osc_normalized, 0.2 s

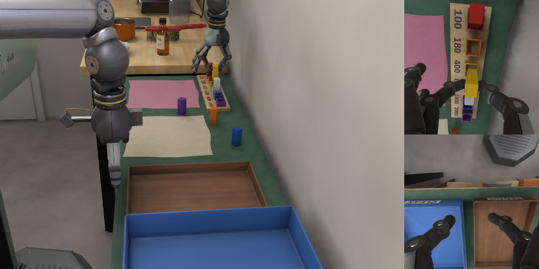R 451 -309 160, 0 0 -100, -26 97 0, 52, tips 0 -35 145, 23 103 129, 0 34 147, -23 103 129. L 615 483 95, 1 0 -100, 98 20 1, 14, tips 0 17 144, 23 -77 145, 0 -15 146, -23 -77 145. Base. Camera 667 -1041 664, -5 87 -49, 100 8 3

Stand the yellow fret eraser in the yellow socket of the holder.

[0.000, 0.000, 0.000, 0.000, 0.000, 0.000, 0.18, 0.000, 0.000, 0.000, 0.000, 0.000, 0.000, 0.000, 0.000, 0.000, 0.000, 0.000, 0.000, -0.003, -0.004, -0.038, -0.001, 0.001, -0.007, 1.00, 0.000, 0.000, 0.000, 0.000, 0.000, 0.000, 0.000, 0.000, 0.000, 0.000, 0.000, 0.000, 0.000, 0.000, 0.000]
